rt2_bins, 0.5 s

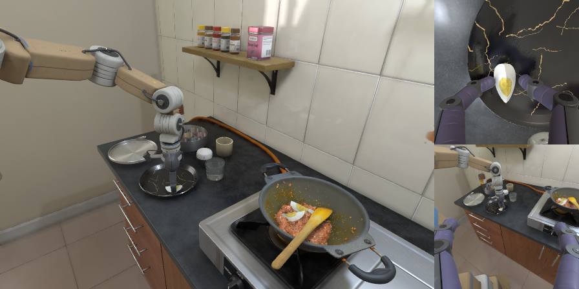R 279 -17 429, 15 93 -35, 97 -20 -13, 126, tips 0 -74 146, 0 74 147. L 307 536 20, 0 1 -100, -30 95 1, 31, tips 0 25 146, 0 -23 146. Camera 555 -141 557, -13 87 -47, 99 15 1

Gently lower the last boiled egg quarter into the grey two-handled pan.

0 128 128 128 128 128 128 0 128 128 128 128 128 128 128 128 128 128 128 128 255 128 119 127 128 137 127
